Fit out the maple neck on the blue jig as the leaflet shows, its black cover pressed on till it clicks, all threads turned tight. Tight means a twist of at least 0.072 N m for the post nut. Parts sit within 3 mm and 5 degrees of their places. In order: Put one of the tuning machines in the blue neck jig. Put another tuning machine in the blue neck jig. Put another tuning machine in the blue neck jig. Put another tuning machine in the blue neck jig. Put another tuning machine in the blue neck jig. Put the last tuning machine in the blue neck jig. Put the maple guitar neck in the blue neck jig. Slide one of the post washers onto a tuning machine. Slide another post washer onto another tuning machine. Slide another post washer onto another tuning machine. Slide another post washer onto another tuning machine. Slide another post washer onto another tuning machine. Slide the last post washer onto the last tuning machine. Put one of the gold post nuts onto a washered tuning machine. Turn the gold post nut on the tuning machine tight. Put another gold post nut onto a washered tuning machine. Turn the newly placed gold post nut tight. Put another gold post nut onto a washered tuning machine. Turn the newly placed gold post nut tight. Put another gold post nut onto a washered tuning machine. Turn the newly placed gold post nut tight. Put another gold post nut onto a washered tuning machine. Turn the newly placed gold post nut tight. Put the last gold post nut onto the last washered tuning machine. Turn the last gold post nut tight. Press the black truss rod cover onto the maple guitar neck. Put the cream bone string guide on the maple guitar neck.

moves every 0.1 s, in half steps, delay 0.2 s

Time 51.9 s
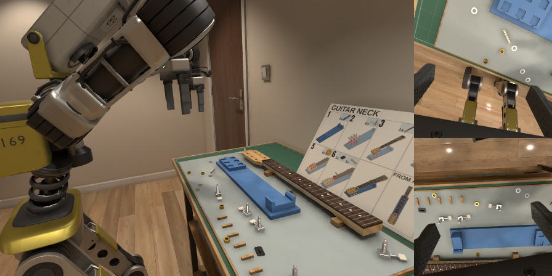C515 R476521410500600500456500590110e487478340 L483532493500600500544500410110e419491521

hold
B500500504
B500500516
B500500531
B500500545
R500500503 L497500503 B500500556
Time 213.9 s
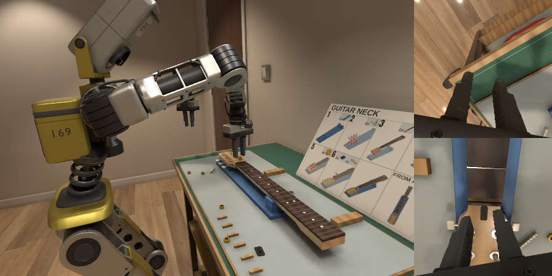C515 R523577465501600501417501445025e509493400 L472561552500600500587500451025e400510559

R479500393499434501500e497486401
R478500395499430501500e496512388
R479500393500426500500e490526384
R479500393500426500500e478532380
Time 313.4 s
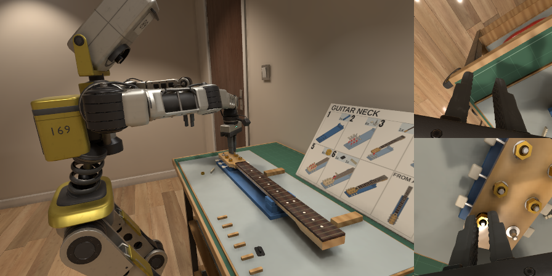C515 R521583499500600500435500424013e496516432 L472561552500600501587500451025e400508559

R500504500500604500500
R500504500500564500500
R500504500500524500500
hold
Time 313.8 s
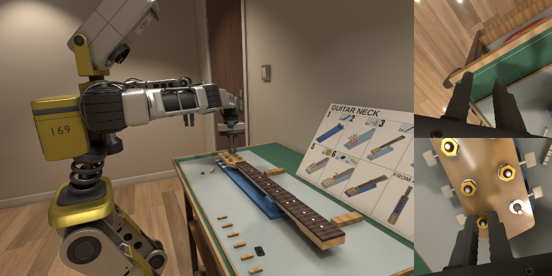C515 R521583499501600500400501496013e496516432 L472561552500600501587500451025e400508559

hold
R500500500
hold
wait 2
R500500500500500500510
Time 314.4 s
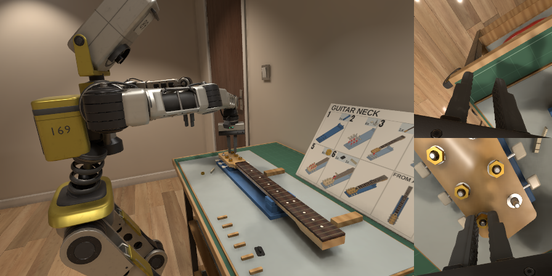C515 R521583499501600500400501506013e496516432 L472561552500600501587500451025e400508559

R500500500500500500508
R500500500500496500500
R500502500500460500500
R500504500500416500500
R500502500499394501500
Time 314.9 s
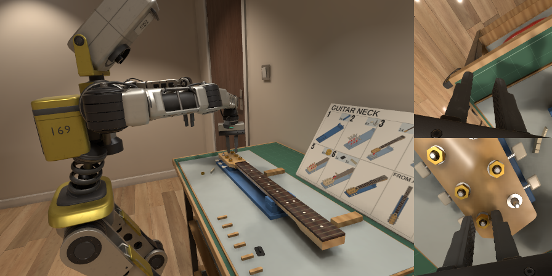C515 R521583499501600500400501505021e496516432 L472561552500600501587500451025e400508559

R500500500499388501500
R500500500500386500500
R500500500501386501500
R500500500501386501500
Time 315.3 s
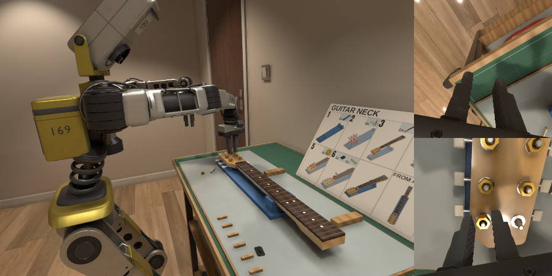C515 R521583499500600500423500437021e496517432 L472561552500600501587500451025e400508559

R500500500500386500500
R500500500500386500500
R500500500500386500500
R500500500500388500500
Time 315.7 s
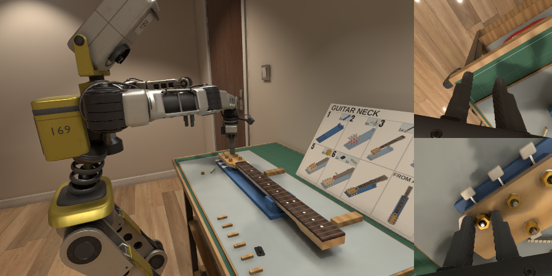C515 R521583499500600500499500400021e496517432 L472561552500600501587500451025e400508559

R500500500500388500500
R501500501501386501500
R501500501501386501500
R500500500500386500500
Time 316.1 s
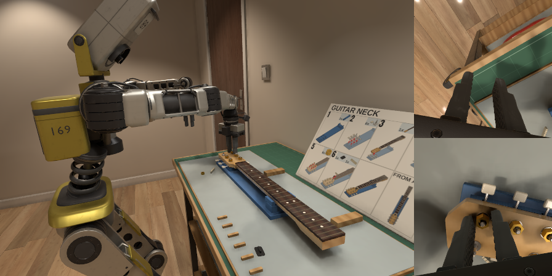C515 R520583499501600500576499435021e496518432 L472561552500600501587500451025e400508559

R499500499500386500500
R500500500500388500500
R500500500500388500500
R500500500499386501500
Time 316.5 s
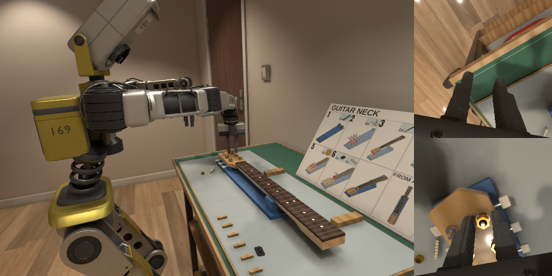C515 R520583499500600500599500517021e496518432 L472561552500600501587500451025e400508559

R500500500499386501500
R500500500501386501500
R500500500501386501500
R500500500500388500500
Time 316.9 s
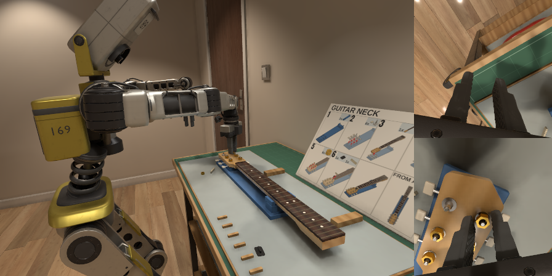C515 R521583499501600500551500586021e496518432 L472561552500600501587500451025e400508559

R500500500500390500500
R500500500500426500500
R500500500500472500500
R500500500
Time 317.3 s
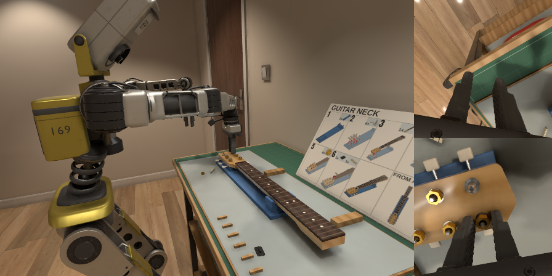C515 R520583499500600500467500594021e496519431 L472561552500600500587500451025e400508559

hold
R500500500500500500479
hold
hold
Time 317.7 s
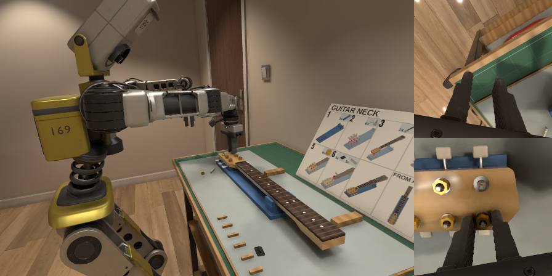C515 R521583499500600500456500590021e496519431 L472561552500600501587500451025e400508559

hold
R500500500500504500500
R500500500500540500500
R500500500500584500500
R500500500500608500500
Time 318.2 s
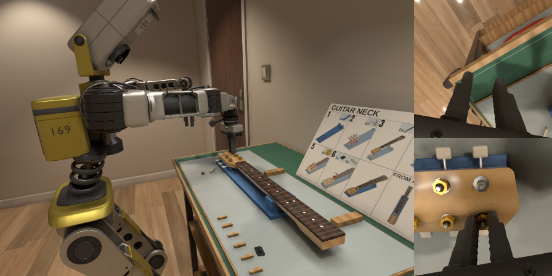C515 R521583499500600500456500590013e496519431 L472561552500600501587500451025e400508559

R500500500500614500500
R500500500500614500500
R500500500500612500500
R500500500499612499500
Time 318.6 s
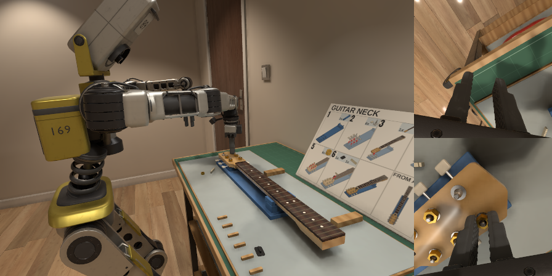C515 R521583499500600500530500596013e496519432 L472561552500600501587500451025e400508559

R500500500499614499500
R500500500500614500500
R500500500500614500500
R500500500499614499500
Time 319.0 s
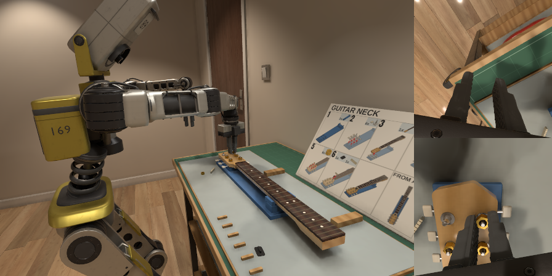C515 R521583499500600500592500539013e496518432 L472561552500600501587500451025e400508559

R500500500499614499500
R500500500500614500500
R500500500500612500500
R500500500499612499500
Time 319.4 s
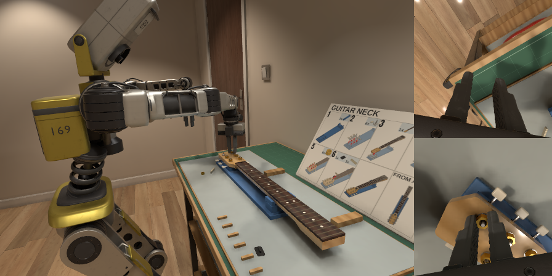C515 R521583499500600500589500454013e496518432 L472561552500600501587500451025e400508559

R500500500499614499500
R500500500500614500500
R500500500500614500500
R500500500499614499500
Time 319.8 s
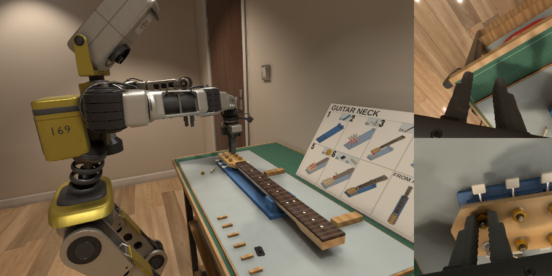C515 R521583499500600500522500403013e496518432 L472561552500600501587500451025e400508559

R500500500499614499500e497490503
R500500500500614500500
R500500500500612500500
R500500500500612500500
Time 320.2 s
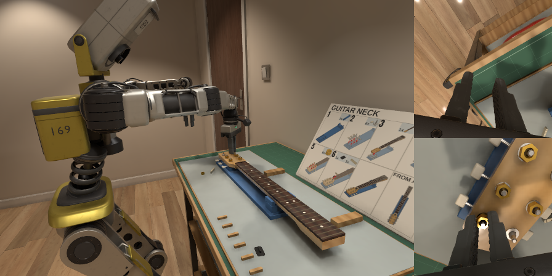C515 R521583499501600500440500420013e496517432 L472561552500600501587500451025e400508559

R500500500500610500500
R500500500500576500500
R500500500500530500500
hold
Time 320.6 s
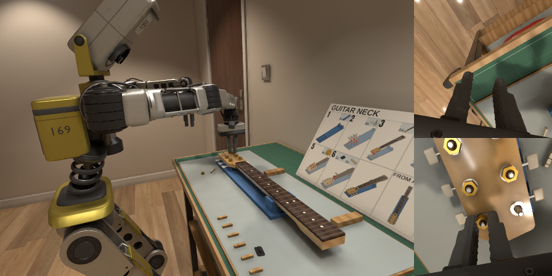C515 R521583499500600500400500494013e496516432 L472561552500600501587500451025e400508559

hold
R500500500500500500510
R500500500500500500508
hold
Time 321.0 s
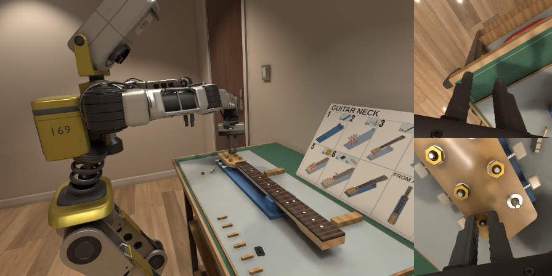C515 R521583499500600500400500507013e496516432 L472561552500600501587500451025e400508559

hold
R500500500500482500500
R500500500500436500500
R500500500500400500500
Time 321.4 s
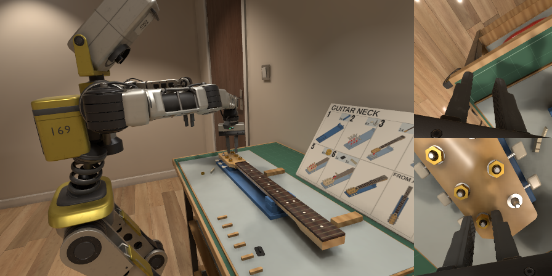C515 R521583499501600500400501505021e496516432 L472561552500600501587500451025e400508559

R500500500499388501500
R500500500499388501500
R500500500500386500500
R500500500501386501500
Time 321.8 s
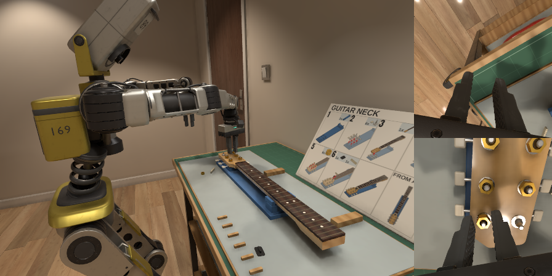C515 R521583499500600500423500436021e496517432 L472561552500600501587500451025e400508559

R500500500501386501500
R500498500500386500500
R500498500500388500500
R500500500500388500500
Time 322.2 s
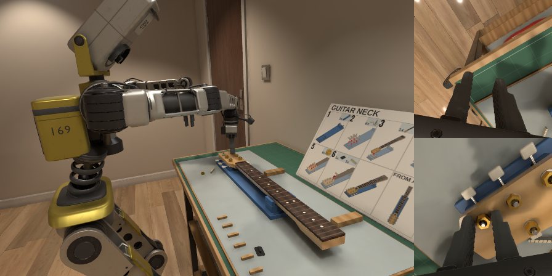C515 R521583499500600500500500400021e496517432 L472561552500600501587500451025e400508559

R500500500500386500500
R500500500500386500500
R500500500501386501500
R500500500501386501500
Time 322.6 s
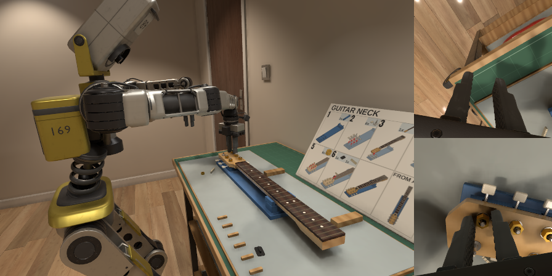C515 R521583499501600500576499435021e496517432 L472561552500600501587500451025e400508559

R500500500500388500500
R500500500500388500500
R500500500500386500500
R501500499500386500500
